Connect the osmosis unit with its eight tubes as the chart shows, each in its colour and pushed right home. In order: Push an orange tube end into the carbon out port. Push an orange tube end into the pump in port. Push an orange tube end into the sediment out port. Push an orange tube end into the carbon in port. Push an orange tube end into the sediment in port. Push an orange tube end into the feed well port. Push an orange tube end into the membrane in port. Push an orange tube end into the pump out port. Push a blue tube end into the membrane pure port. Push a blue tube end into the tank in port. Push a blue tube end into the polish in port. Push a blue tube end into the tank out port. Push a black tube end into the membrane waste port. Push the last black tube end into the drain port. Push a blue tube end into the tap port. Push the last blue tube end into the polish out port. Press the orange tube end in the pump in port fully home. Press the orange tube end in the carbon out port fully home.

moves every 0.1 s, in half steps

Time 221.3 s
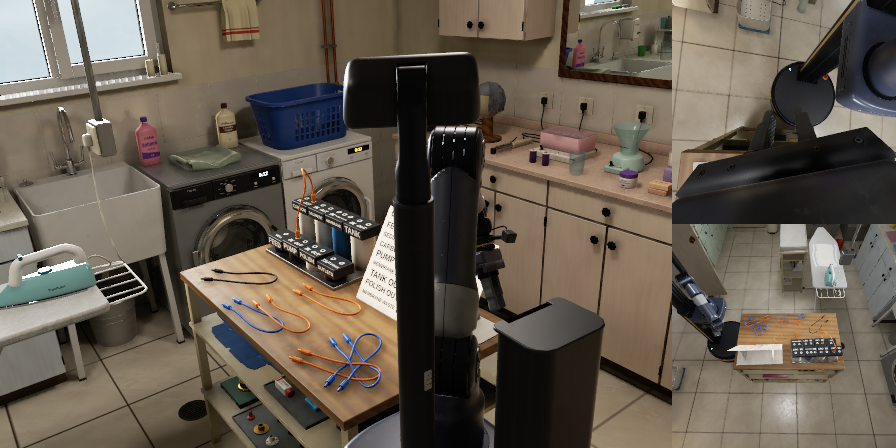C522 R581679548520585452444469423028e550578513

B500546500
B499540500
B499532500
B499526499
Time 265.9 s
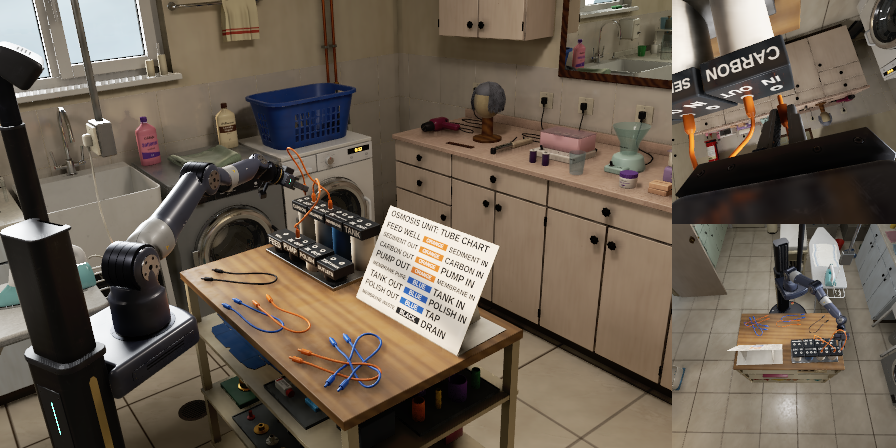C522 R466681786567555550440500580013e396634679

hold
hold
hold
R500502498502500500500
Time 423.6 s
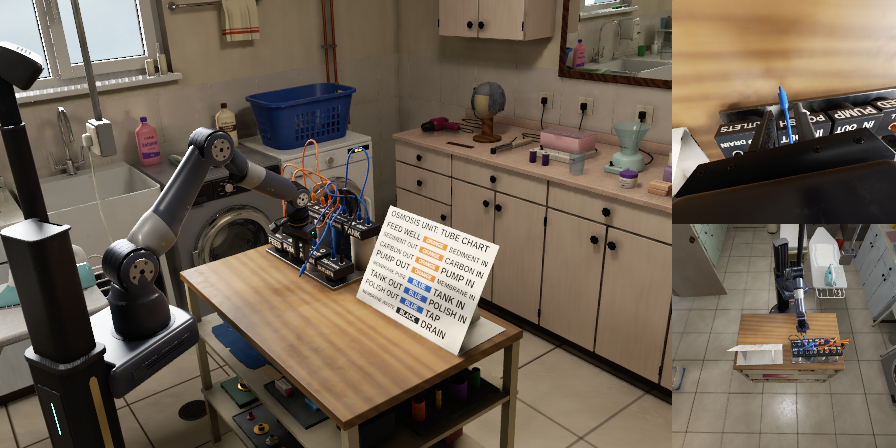C522 R463711700499598519424487564028e415602645

R496526500
R496538502
R498544504
R500540504
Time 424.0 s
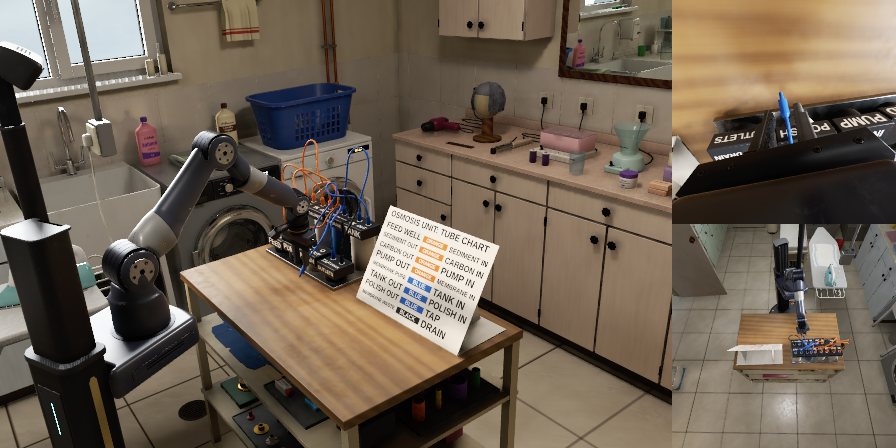C522 R462718701499598518424487564028e417605647

R502530506
R502520506
R502514506
R502508502
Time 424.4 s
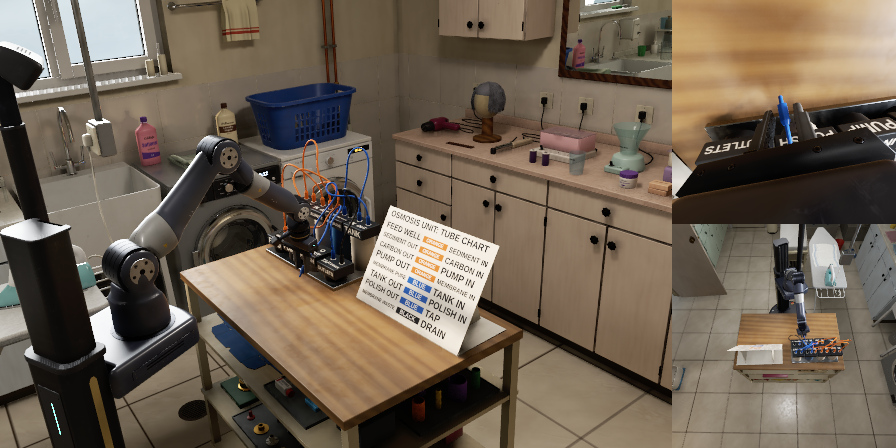C522 R463723702499598519424487564028e419609649

hold
hold
R500502500500500500472
hold
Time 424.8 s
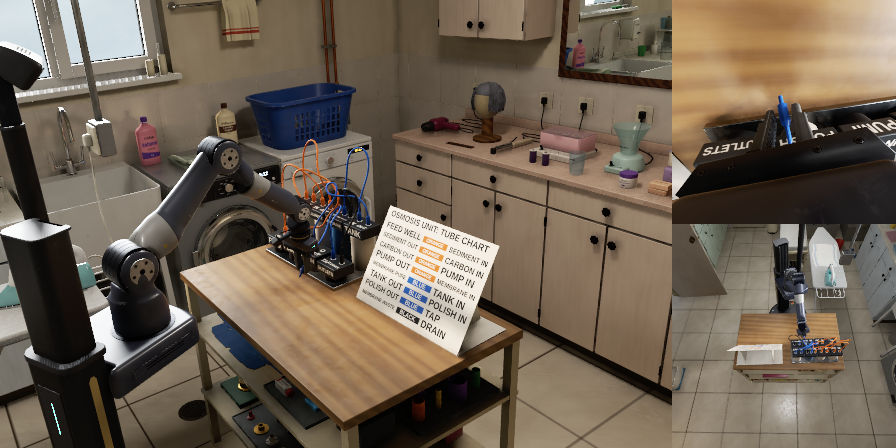C522 R463723703499598519424487564020e419609649

hold
hold
hold
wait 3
R498492498500502498500
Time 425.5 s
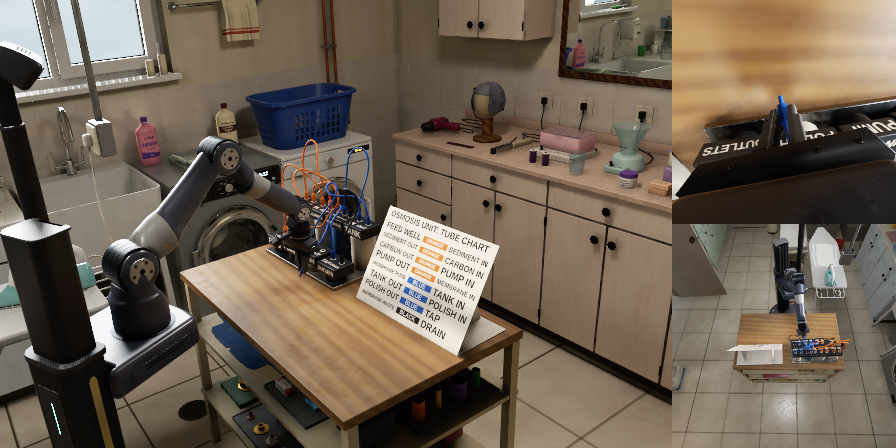C522 R463723703499598518424487564013e419609649

R496478494502504494500
R488456490506510488500
R481438487509518480500
R474428493511528470500
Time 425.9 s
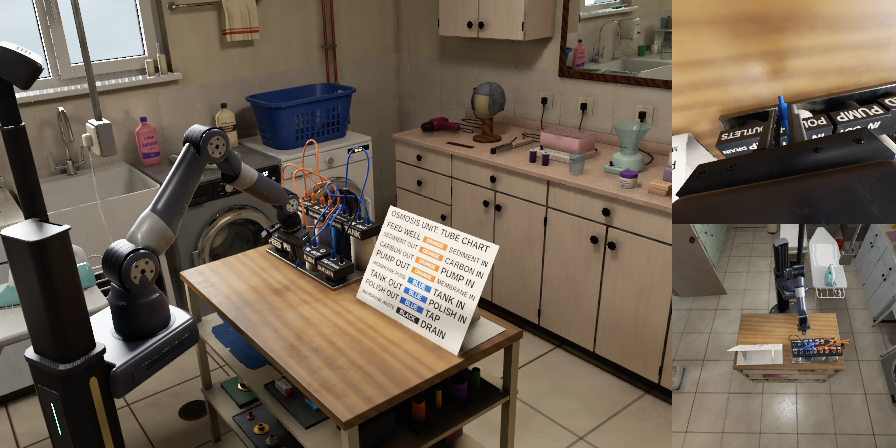C522 R460712701513596523430492571013e412599645

R474428503514534465500
R493444524514534465500
R516462543513532467500
R538478550515532469500
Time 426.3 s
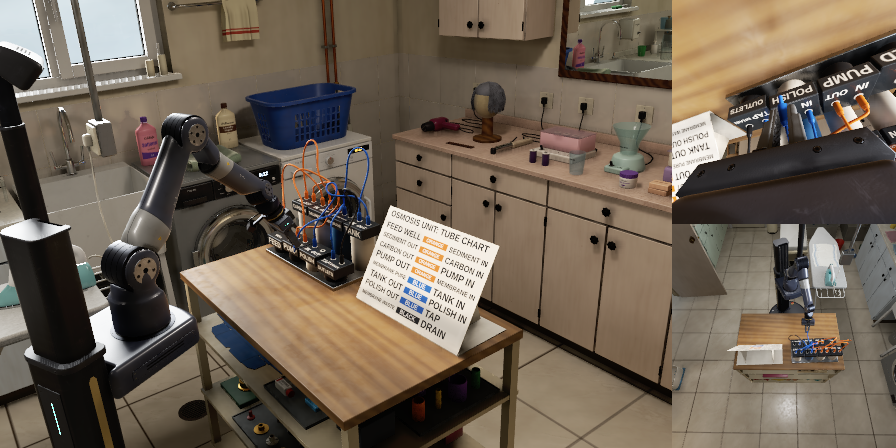C522 R461701707544586525449501586013e400591644

R556488548515532467500
R568498543513530467500
R573510535513526471500
R563518523511520478500
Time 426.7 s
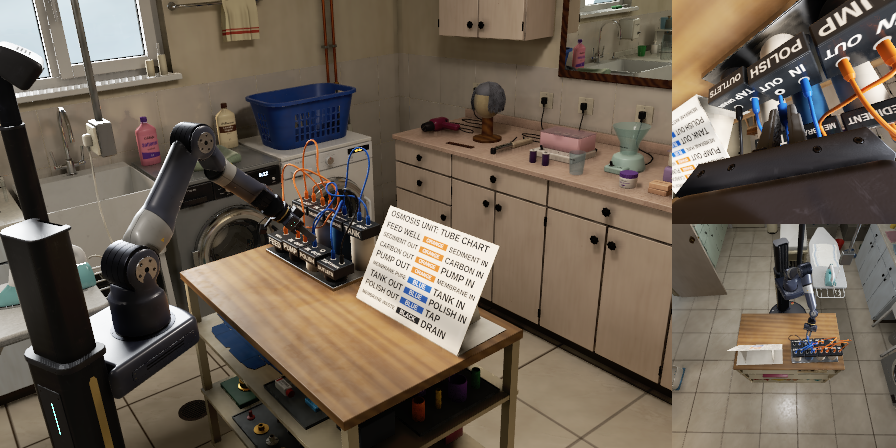C522 R475701716566572522468501595013e402599653

R544516512506512488500
R526510505502504494500
R512506499
hold
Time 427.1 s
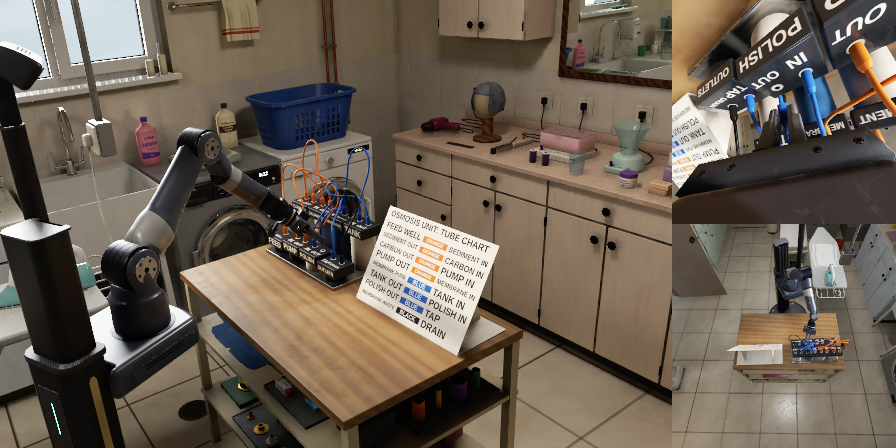C522 R480703717570569521471500596013e405604656

hold
R500506500
R502512500
R502516498
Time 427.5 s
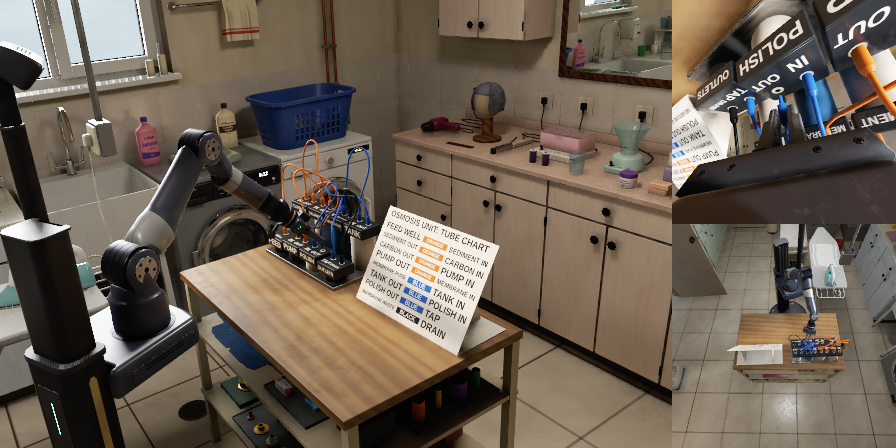C522 R480704717570569521471500596013e405604656

R502516498
R502516498
R502514498
R500510498
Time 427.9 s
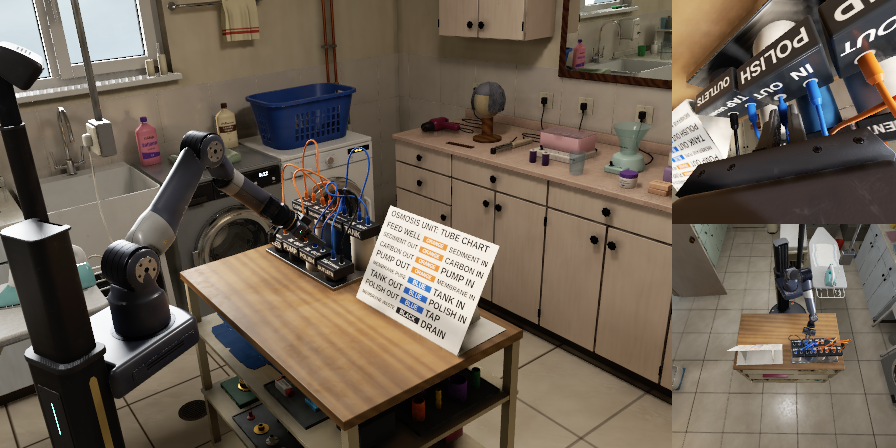C522 R480707717570569521471500596013e406606657

R498508498
R500506498498500500500
hold
hold
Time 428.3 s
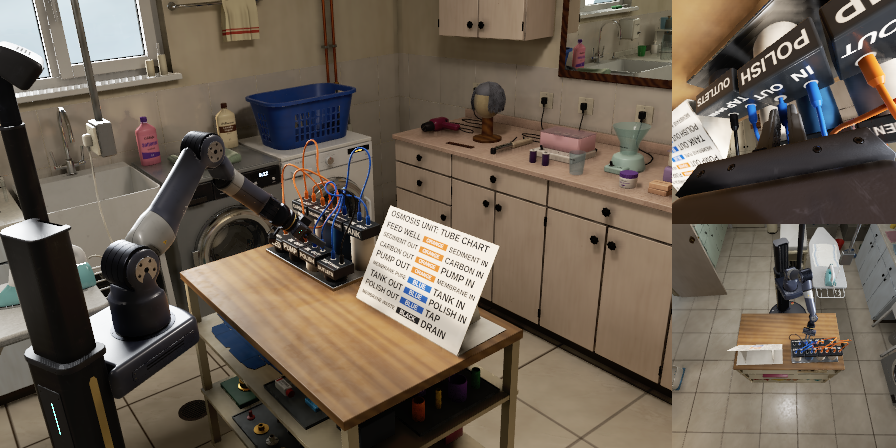C522 R480707717570569521471501596013e406606658

hold
hold
R500506498
R500512498
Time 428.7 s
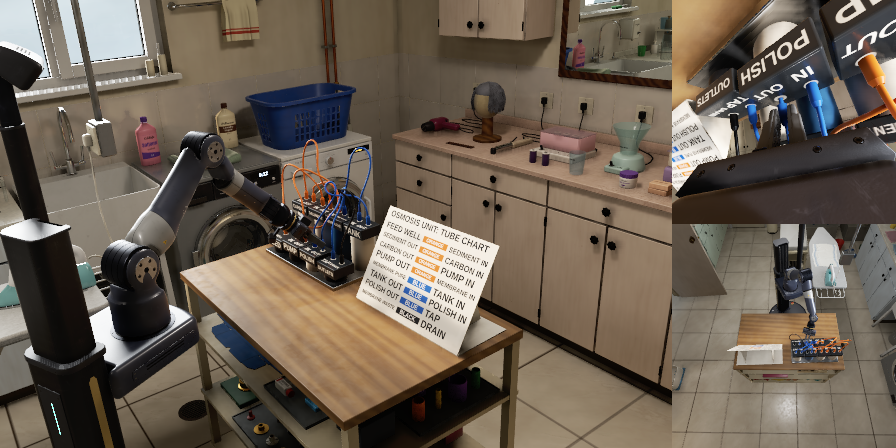C522 R480708717570569521471501596013e406606658

R498520498
R500524498
R500526498
hold
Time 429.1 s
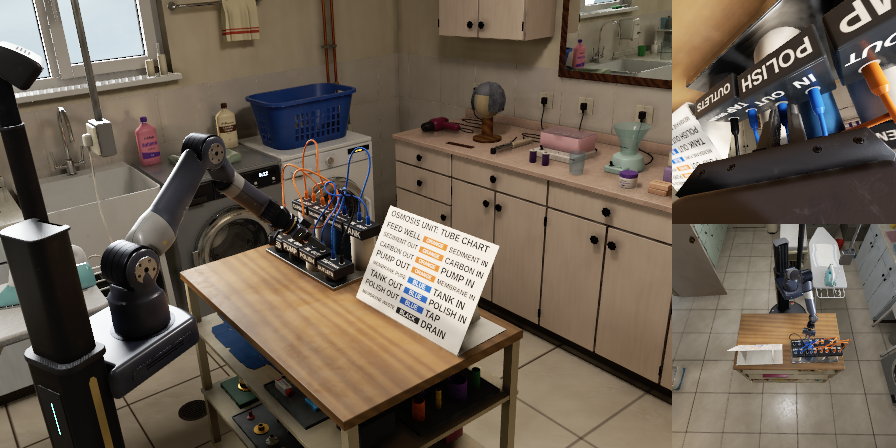C522 R480710717570568521471501596013e407608659

hold
R500510498
R500504498
R500500498
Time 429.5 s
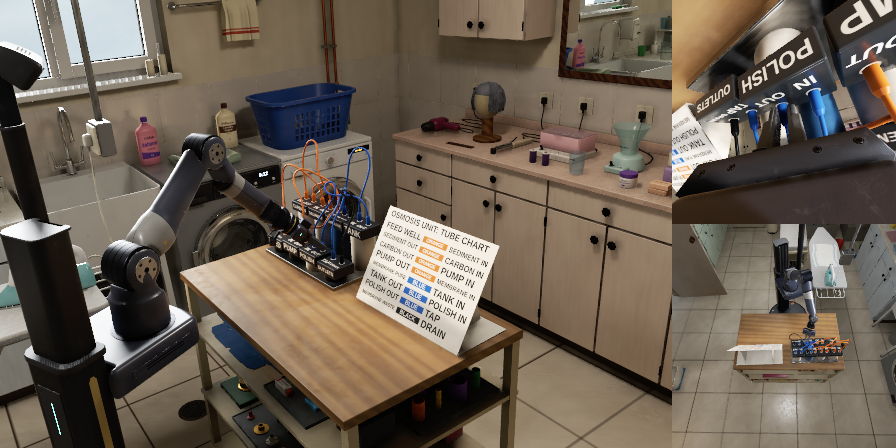C522 R480710717570568521471501596013e407608659

R500498498
hold
hold
R498498498500500498515
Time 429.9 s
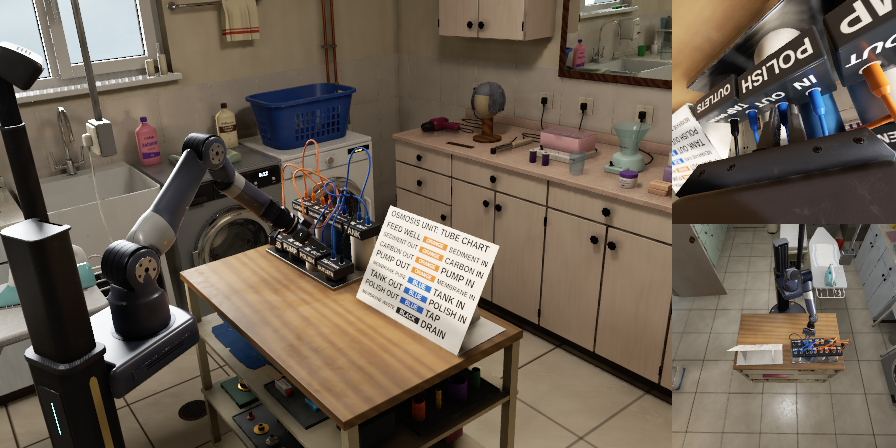C522 R480710717570569521471501596013e407608659

hold
R498500498500500500500
R500502500
R496500498
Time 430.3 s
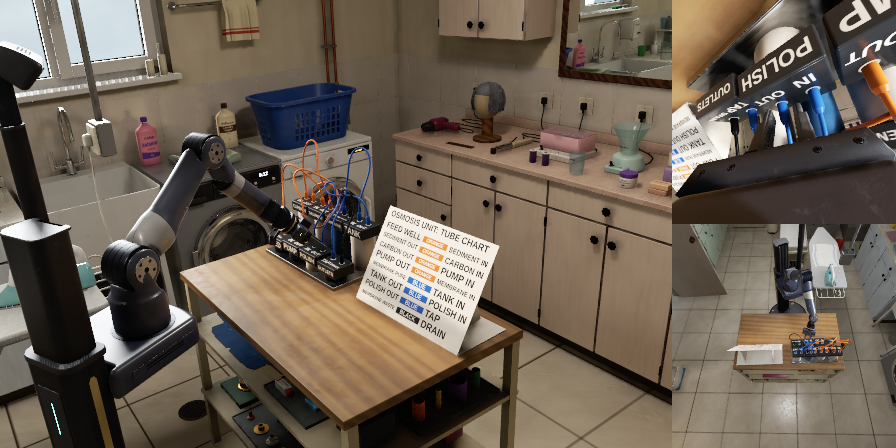C522 R480709717570569521471501596028e407608659

R486496495
R466488489
R443478480
R423472465
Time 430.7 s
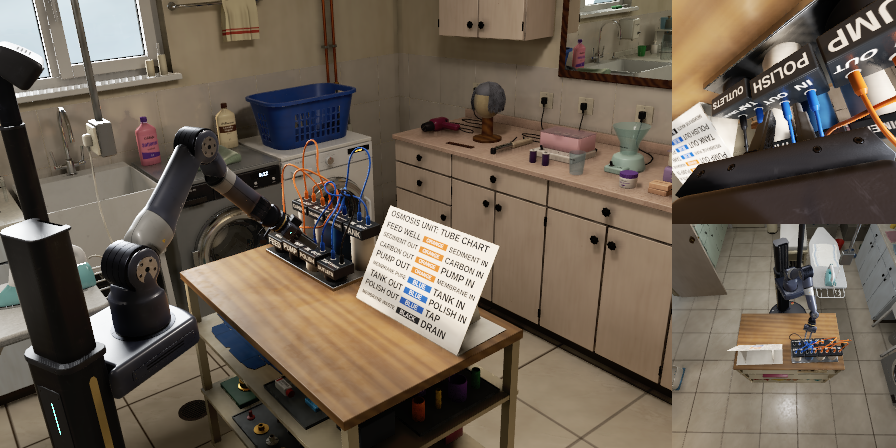C522 R471706714570568521471501596028e402603657

R414470450
R415474436
R413480424
R417486418
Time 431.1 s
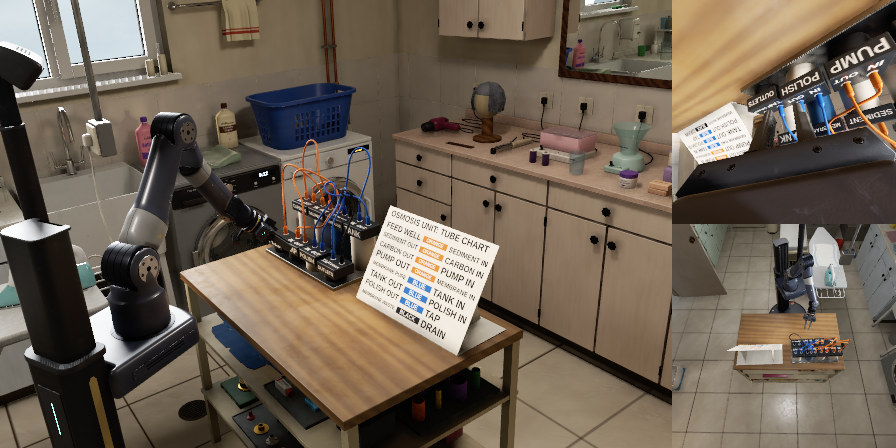C522 R452700699570568521470501595028e391590649

R425490421
R439492431
R458496452
R477500473
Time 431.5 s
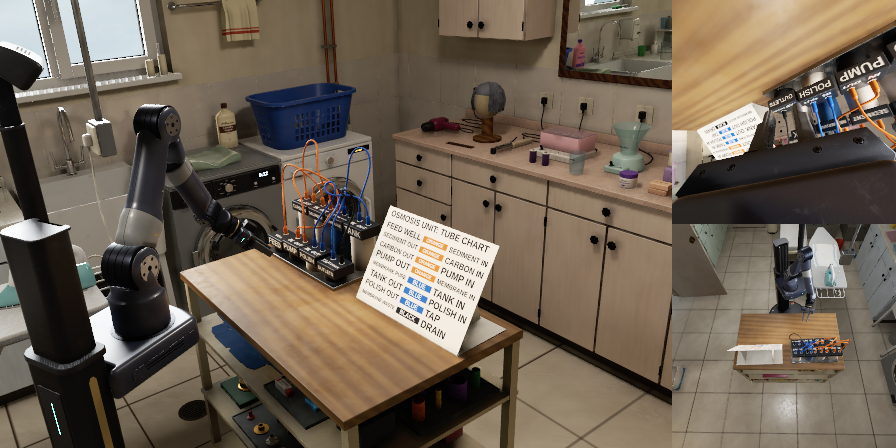C522 R440698687570568521470500595028e384583641

hold
hold
hold
hold
R499502514500502500496
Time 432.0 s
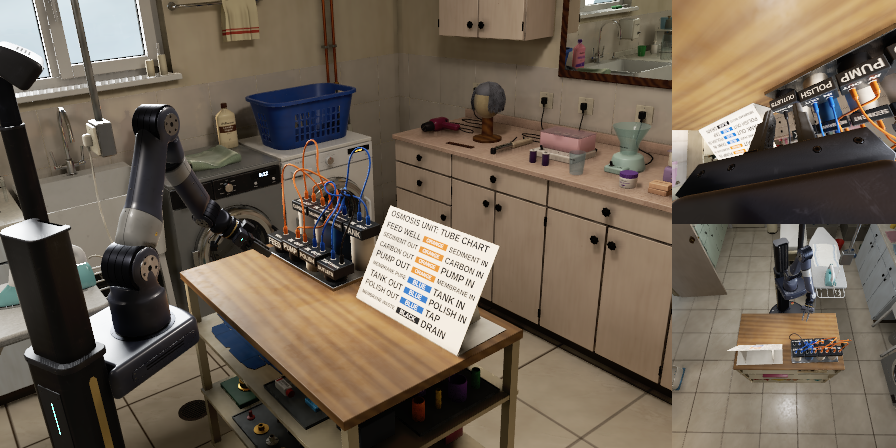C522 R439698686570568521471501596028e383583640

R499504534500504500500
R499508566500506500500
R500510592500508498500
R500512604500508498500
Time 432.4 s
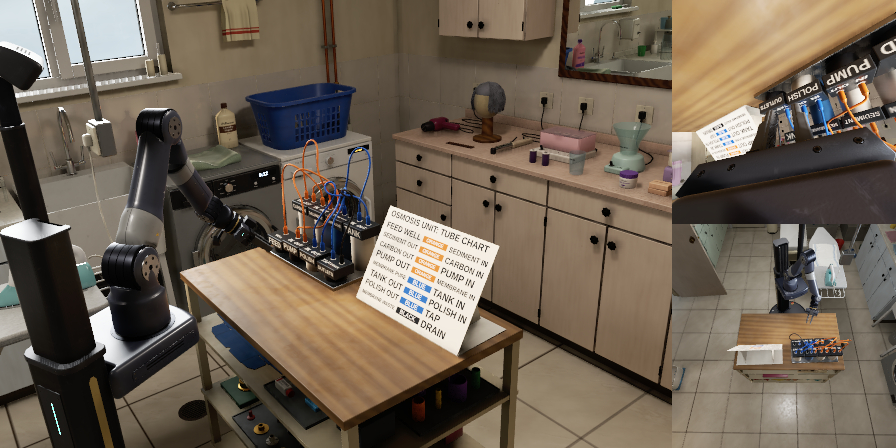C522 R439699700571568518475501597024e383588649

R499512608500508500500
R499510608502508500500
R501512610502508498500
R505514608502510498500
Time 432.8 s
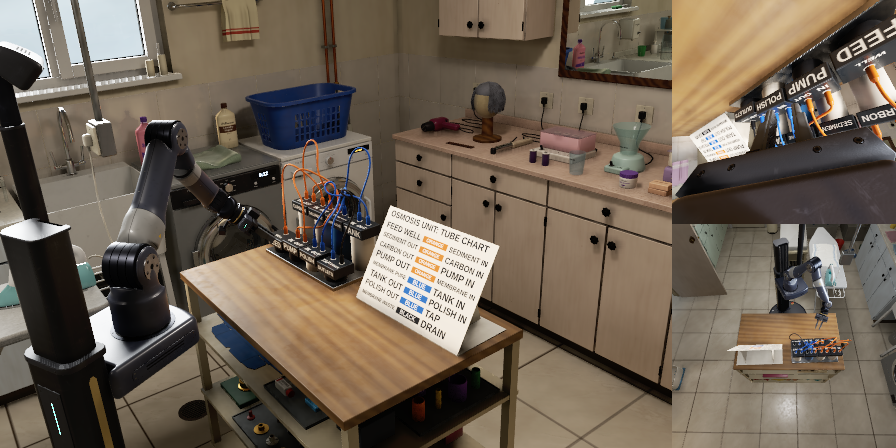C522 R439701721572568514481501598024e382600663

R510518604502508498500
R520520585502506498500
R531524565502504500500
R530520537
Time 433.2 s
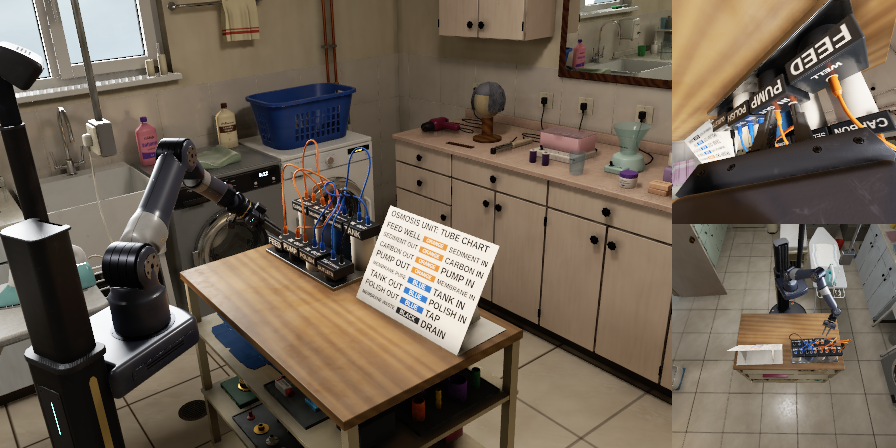C522 R444706744574567509488500599024e384615674

R521514515500500498500
R512506503
hold
R500500498502500500500
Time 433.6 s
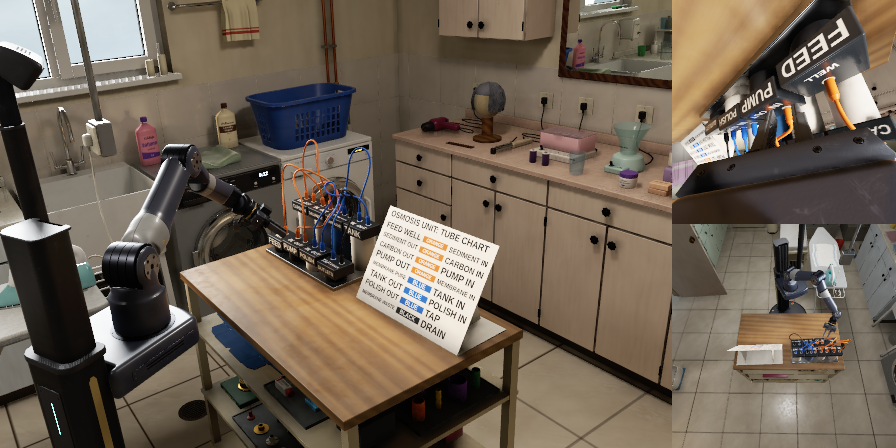C522 R447708746574567509488501599024e386618676

hold
R500500500
hold
R502502498
R508502498
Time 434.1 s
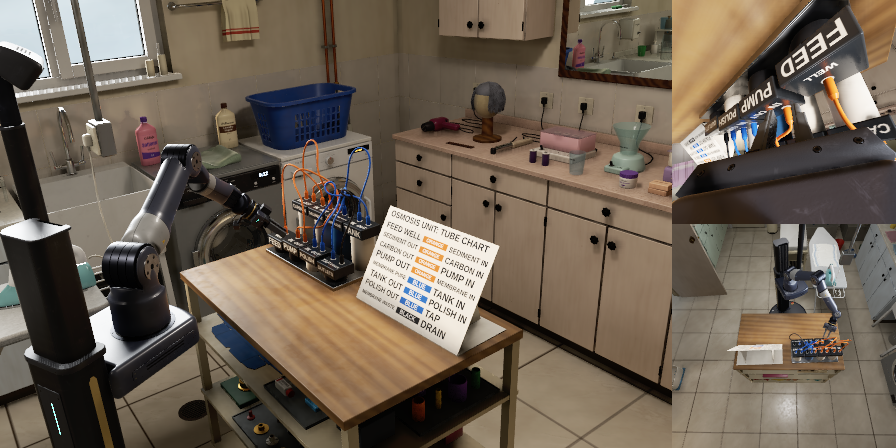C522 R447707746574567509488500599024e386618676

R516502501
R524504503
R532506503
R534506503498500500500
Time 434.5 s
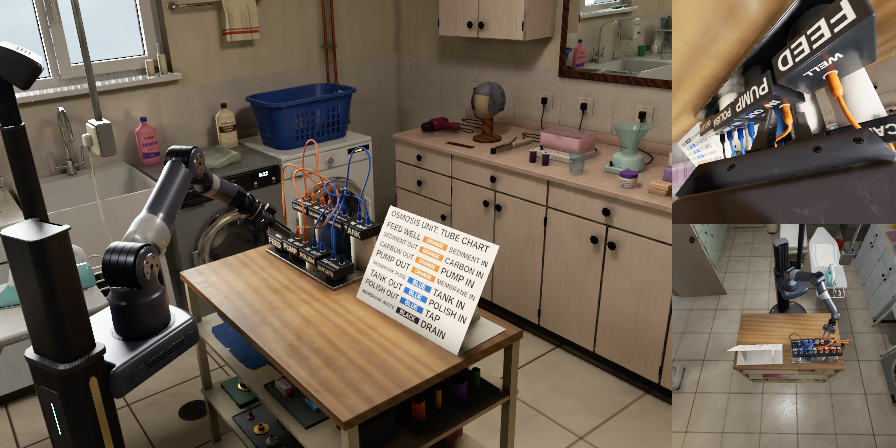C522 R452708746574567509488500599024e388620676

R534506503
R526504503
R520504501
R510502500
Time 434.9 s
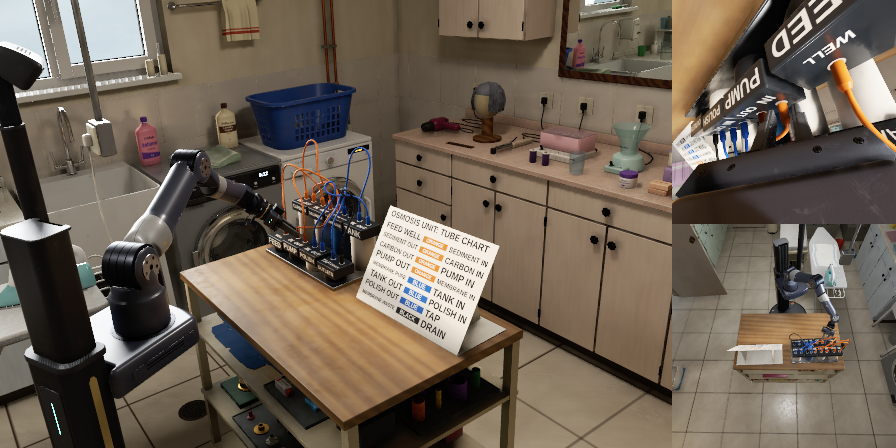C522 R458709747574567508488501599024e392623676

hold
hold
R500500498500500500476
hold
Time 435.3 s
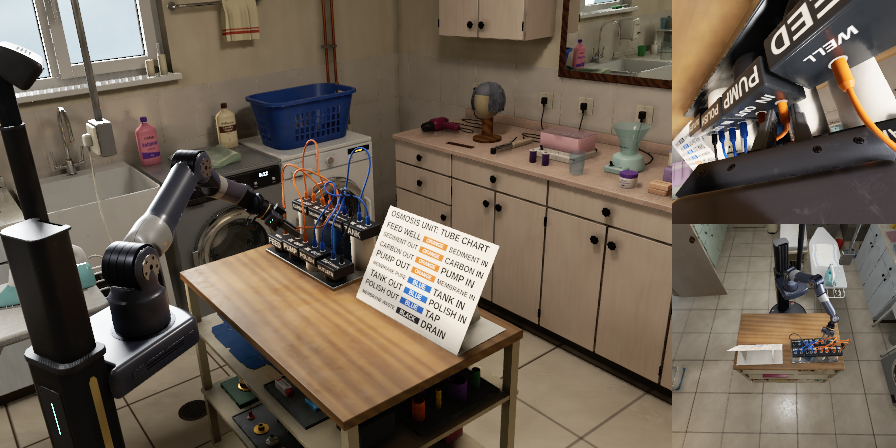C522 R458709747574567508488501599018e392623676

hold
hold
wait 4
R498506500
R498512500
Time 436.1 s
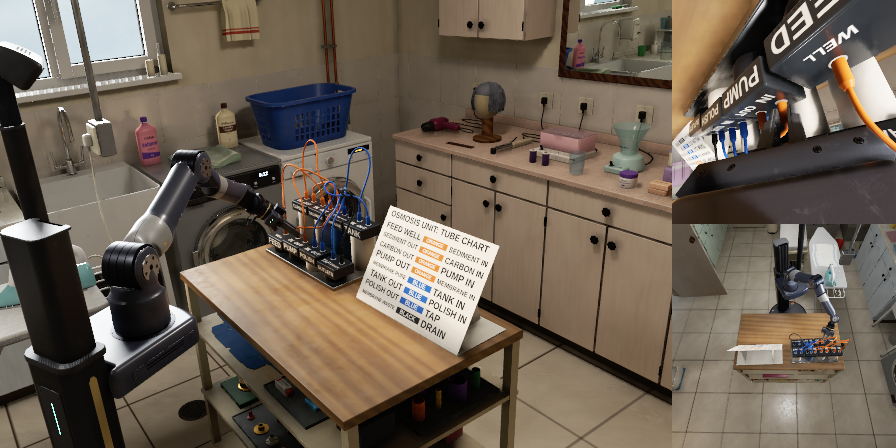C522 R458709747574567508488501599013e392623676

R498516500
R500518498
hold
hold
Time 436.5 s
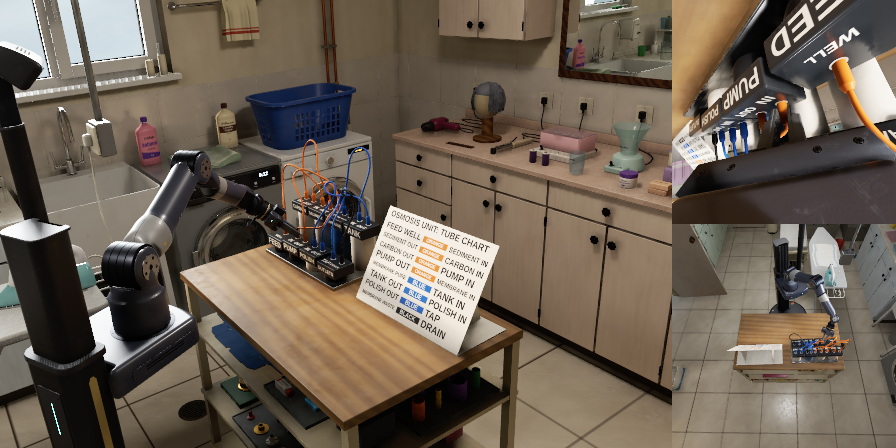C522 R458709747575566508488501599013e392624677

R500510498
R500504500
R500500500
R500498500
hold
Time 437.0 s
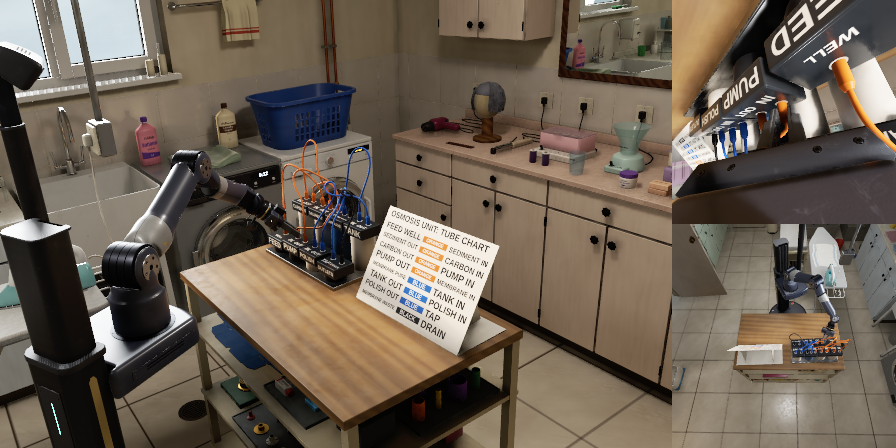C522 R458709747574567508488501599013e392624677

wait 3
R498496500
hold
hold
R498496500502500500515
hold
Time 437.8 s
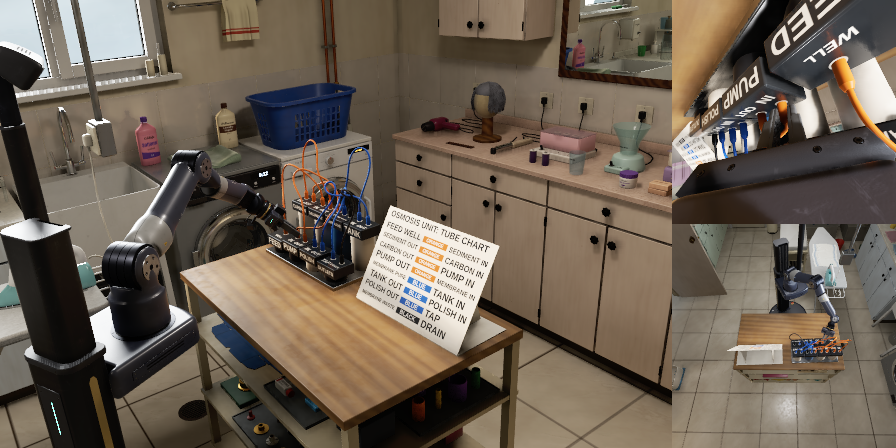C522 R458709747574567508488501599014e392623676

hold
R500504496
R496502496
R488498495
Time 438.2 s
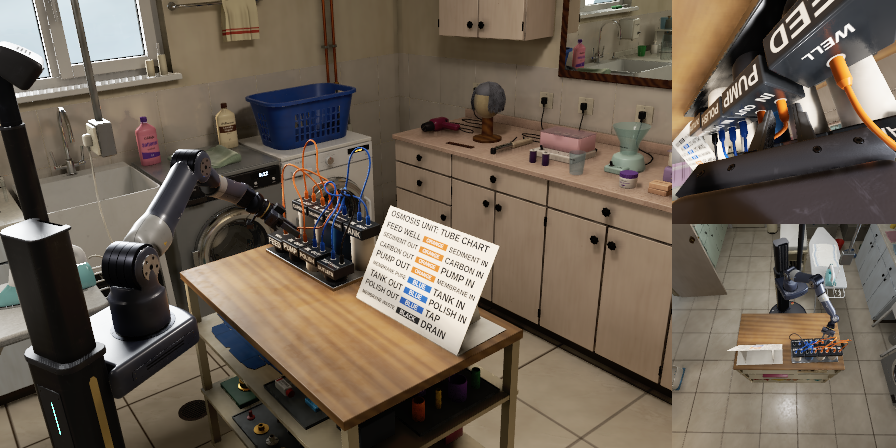C522 R458708747574567508488501599028e392623676

R468490495
R446480492
R433468483500498500500
R423456473498492500500
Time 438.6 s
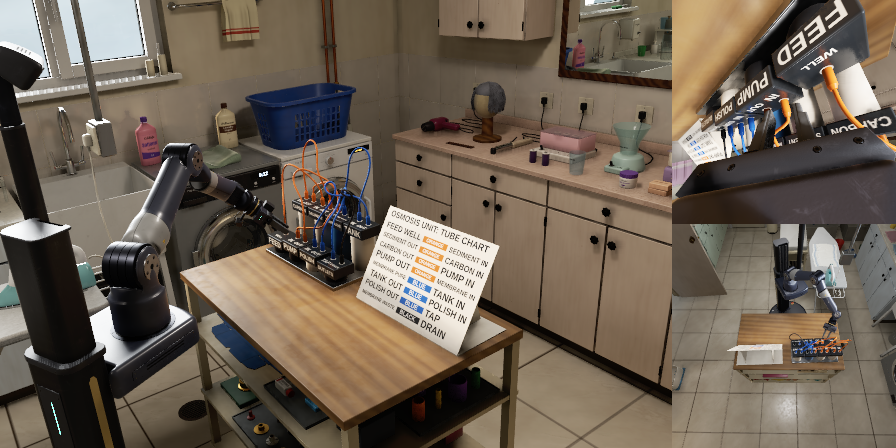C522 R447704746574567509487500599028e386616674

R426446461500488500500
R432442449500486500500
R438442441500484500500
R444444442500484500500
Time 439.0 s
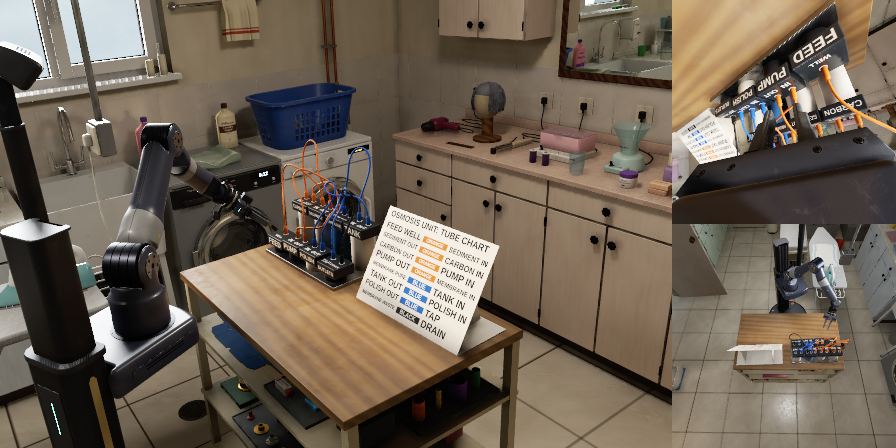C522 R432691735573566517476500597028e377598662

R454452448498486500500
R468466463498490500500
R483484481500496502500
R494494492
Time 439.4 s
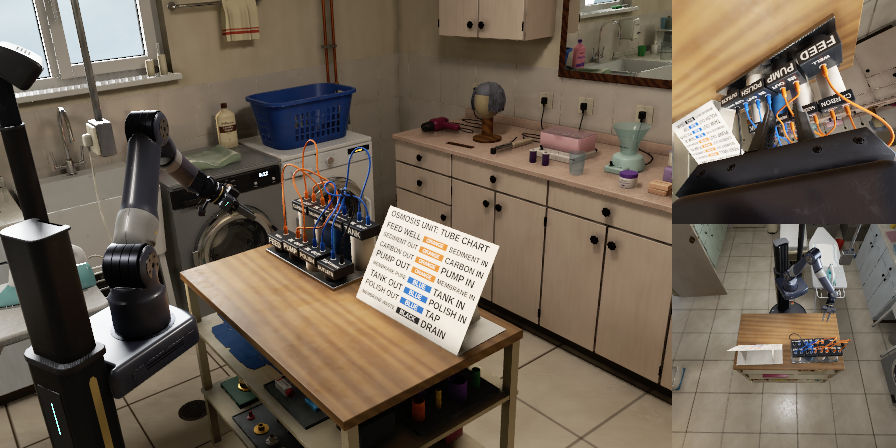C522 R424683727571567523469501595028e373589652

hold
hold
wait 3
R502504500
hold
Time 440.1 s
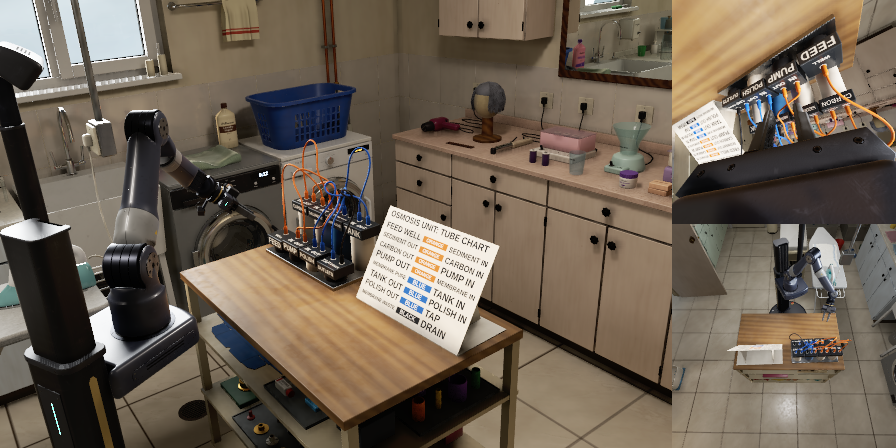C522 R424683727571567523469501595028e373588652

hold
R500502498
hold
R502500500500500498496
R511498514502496496500
R523496535504492492500
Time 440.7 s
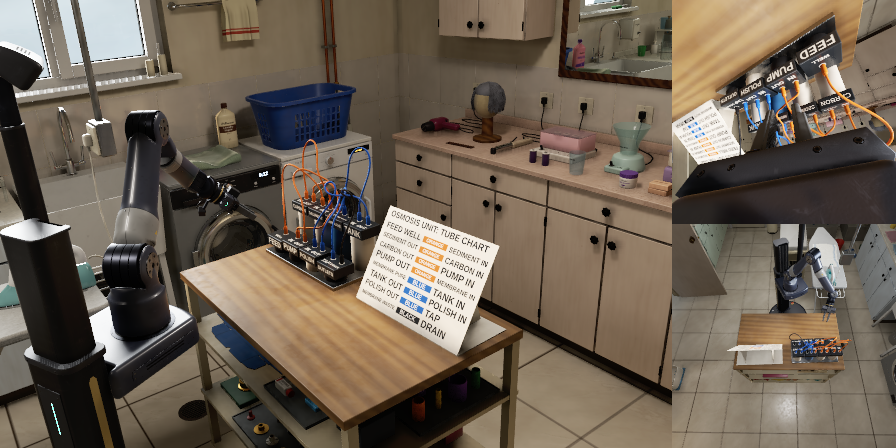C522 R425683729571566524468501595024e373589652

R541492564509486482500
R558488591513480475500
R572488601515476473500
R580494601515476473500
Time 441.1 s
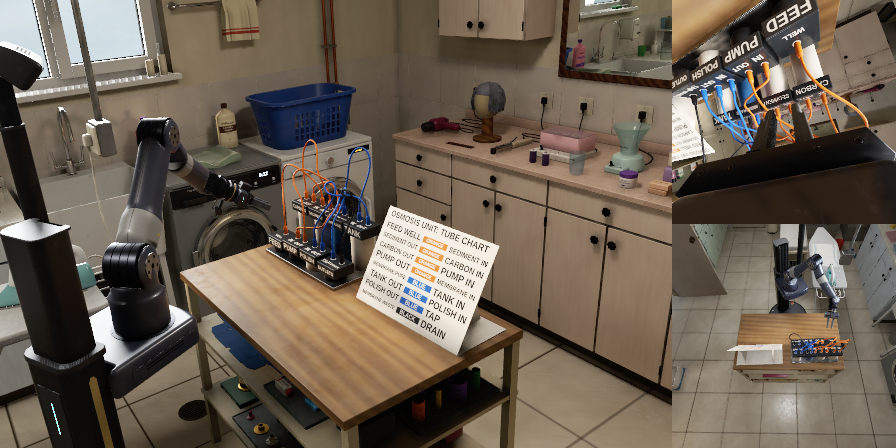C522 R437680747577551539455500589024e378597661

R584504594513480477500
R590514586511484480500
R589520572509490486500
R578522557504494494500
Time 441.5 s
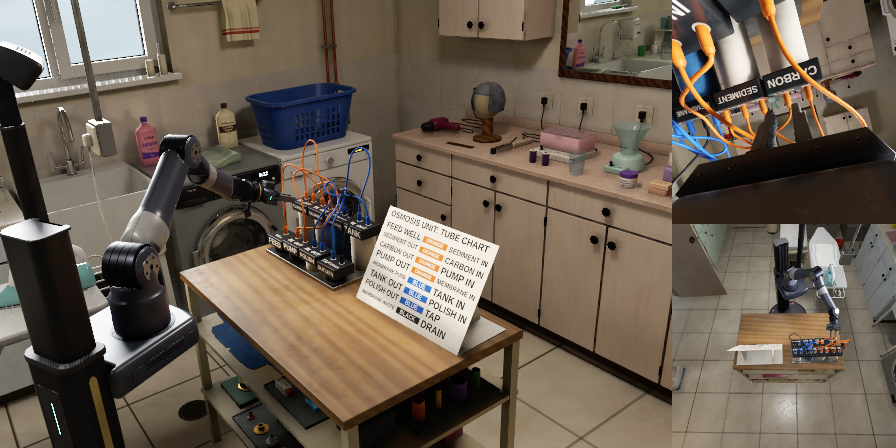C522 R456683765578537551446500584024e389612671

R551514536
R529508519
R514504509
hold
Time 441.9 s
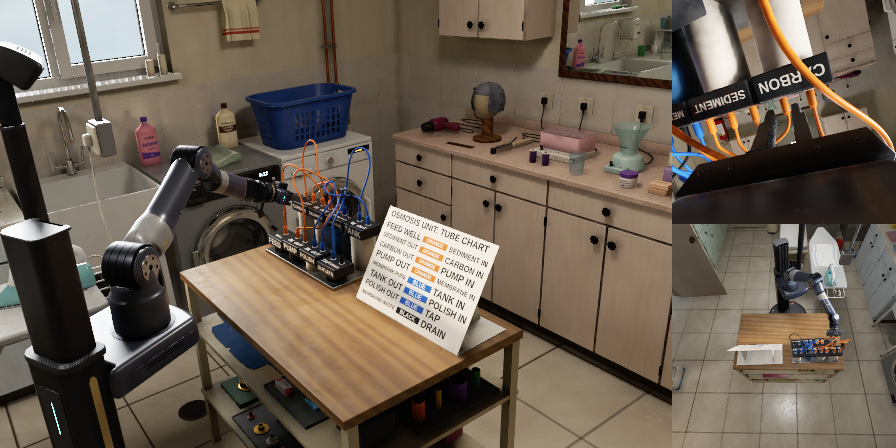C522 R464685771578536552445500583024e393620674

hold
hold
R504502502
R510504506
R516506509
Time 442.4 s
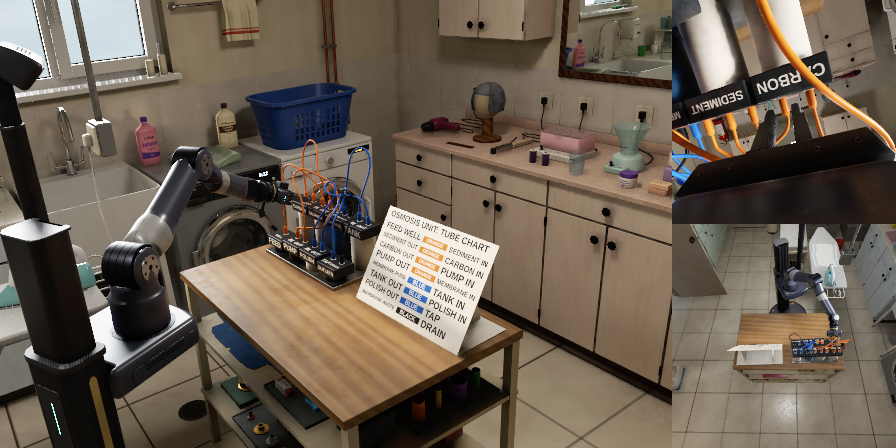C522 R465685772578536552444500583024e394621674

R522506511
R523506513
R523508513502500498500
R518506511
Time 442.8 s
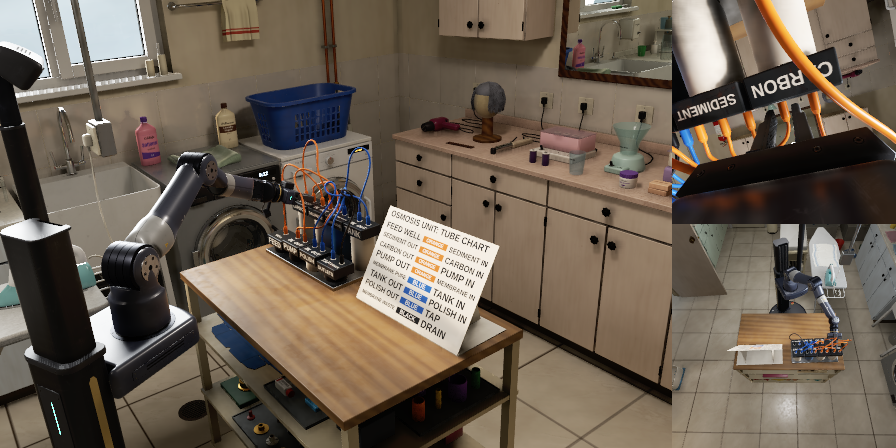C522 R470686775578536552445500583024e396626676

R512504506
R506500504
hold
hold
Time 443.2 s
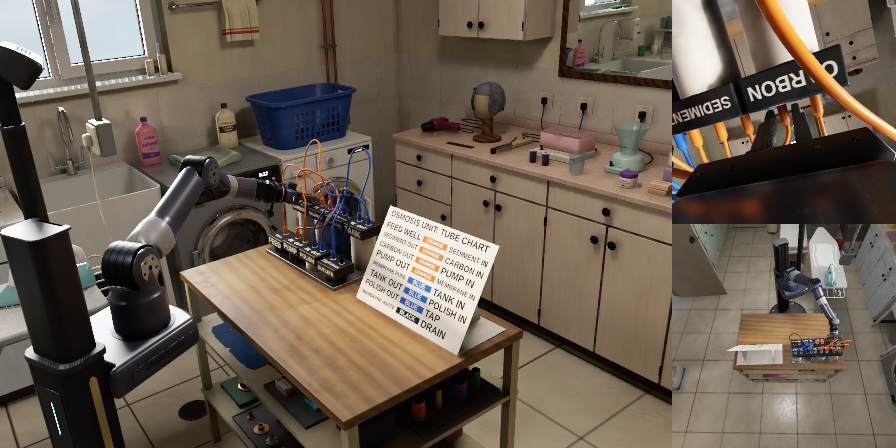C522 R472687776578535552445500583024e397628677

R500502498500500500476
hold
hold
hold
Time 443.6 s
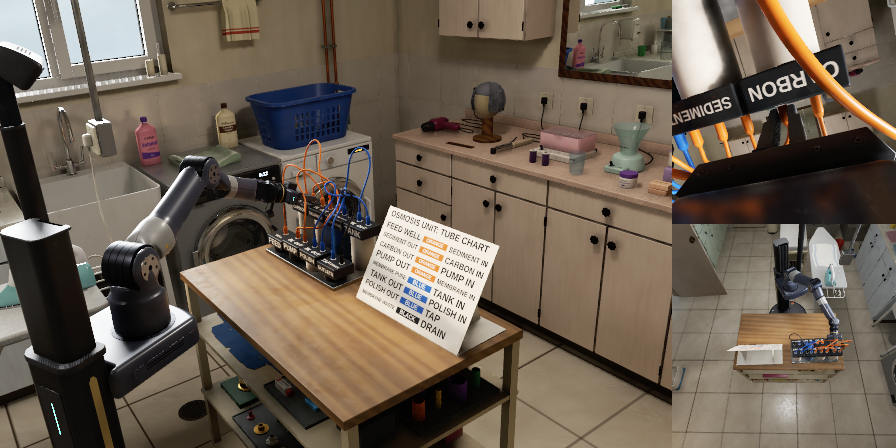C522 R472687776578535552445500583013e397628677

hold
hold
R498508500
R498516500
R498524500
